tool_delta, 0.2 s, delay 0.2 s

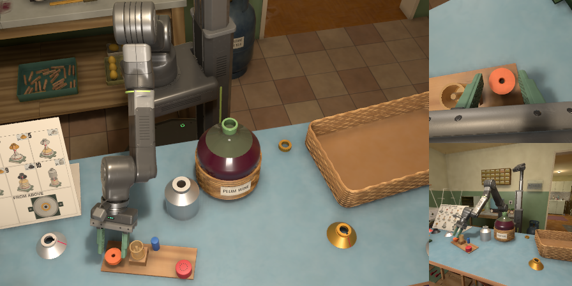R -261 1168 573, -10 83 -55, -98 0 18, 52. Base. Camera 1230, 0 78 62, 100 -1 0

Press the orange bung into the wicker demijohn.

R491501517
